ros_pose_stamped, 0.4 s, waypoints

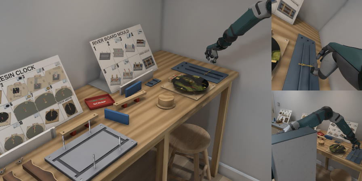R -92 -697 943, -1 -6 -100, -24 -97 6, 6, tips 18 32 106, 18 62 107, 6 43 74. Base. Camera 1258 442 1682, -51 -72 -48, -81 58 0
pose: {position: {x: -0.0919, y: -0.6967, z: 0.9426}, orientation: {x: 0.992, y: -0.120, z: -0.002, w: 0.031}}
gripper: {position: 0.0061}
thumb: {thumb_x: 0.0176, thumb_y: 0.0316, thumb_z: 0.1062}
index: {index_x: 0.0182, index_y: 0.0620, index_z: 0.1074}
middle: {middle_x: 0.0064, middle_y: 0.0434, middle_z: 0.0738}
base: {forward: 0.0000, left: 0.0000, turn_left: 0.000}

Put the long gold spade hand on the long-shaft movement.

pose: {position: {x: -0.0758, y: -0.7069, z: 0.8612}, orientation: {x: 0.994, y: -0.105, z: -0.002, w: 0.029}}
gripper: {position: 0.0060}
thumb: {thumb_x: 0.0177, thumb_y: 0.0318, thumb_z: 0.1062}
index: {index_x: 0.0182, index_y: 0.0620, index_z: 0.1073}
middle: {middle_x: 0.0065, middle_y: 0.0431, middle_z: 0.0735}
base: {forward: -0.0003, left: 0.0000, turn_left: 0.000}
